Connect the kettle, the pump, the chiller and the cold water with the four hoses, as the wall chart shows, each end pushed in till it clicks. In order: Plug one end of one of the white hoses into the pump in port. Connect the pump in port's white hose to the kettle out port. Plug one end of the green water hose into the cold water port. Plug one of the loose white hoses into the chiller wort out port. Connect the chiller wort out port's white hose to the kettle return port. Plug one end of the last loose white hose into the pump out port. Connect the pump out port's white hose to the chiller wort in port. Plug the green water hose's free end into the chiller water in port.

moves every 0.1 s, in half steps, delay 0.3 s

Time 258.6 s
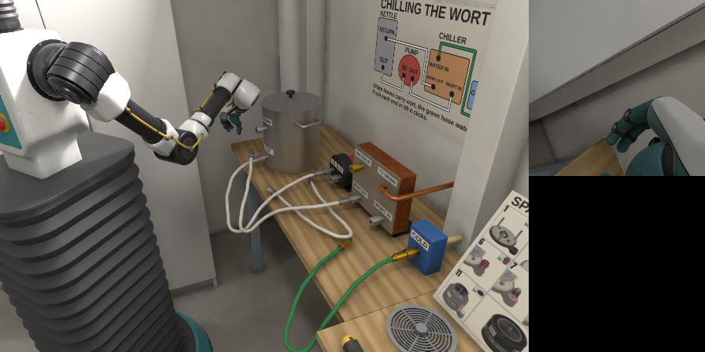C530 R463634574512594532422489561030t515524624i524570626m506569626r490540566l478540558e432603484

R506506490495482482500
R505506491496482483500
R505506491496482486500
R508506491496482486500
R508508491498482485500
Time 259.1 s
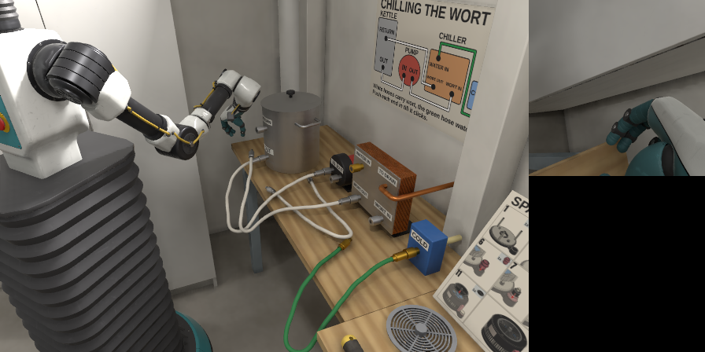C530 R466636571521593530412505546031t515524624i524570626m506569626r490540566l479539560e432601487

R505508491498482485500
R505508491498482485500
R508506491500482484500
R508506491500482484500
R508508491499484486500
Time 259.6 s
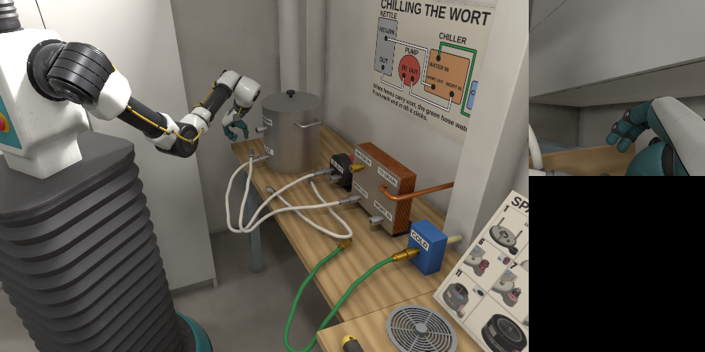C530 R469639569529590533406520529031t515524624i524570626m506569626r491540566l479539560e431600488

R508508491499484486500
R506508490500482484500
R506506490502482486500
R505506491501484487500
hold
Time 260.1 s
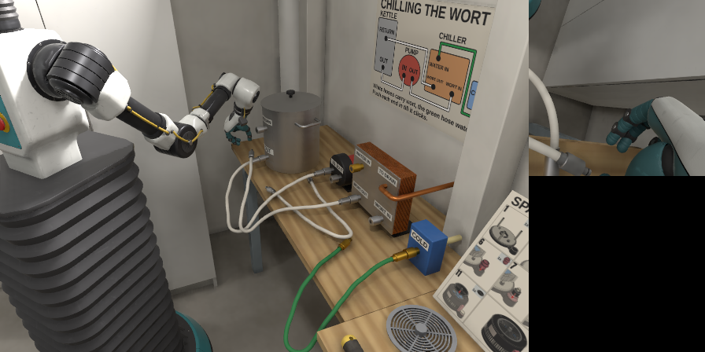C530 R472642567535585538406532514031t515524624i524570626m506569626r491540566l479539560e430601487

R498498499500496497500
hold
hold
hold
hold
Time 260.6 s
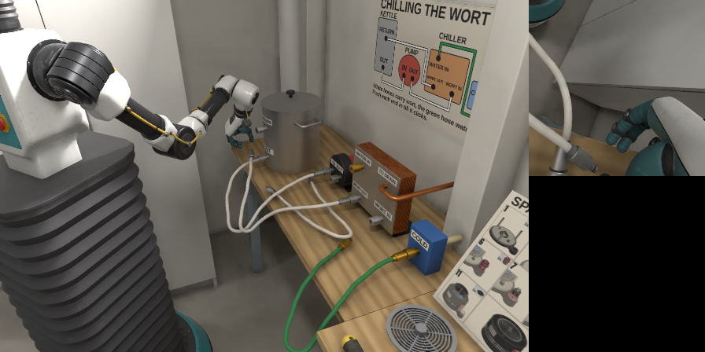C530 R473643566536584541407536508031t515524624i524570626m506569626r491540566l479539560e430602487

R498496499
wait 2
R503516497501502498500
R507536495
R510546495
R510538501500502500500
R509530505
R508522507
R505516507
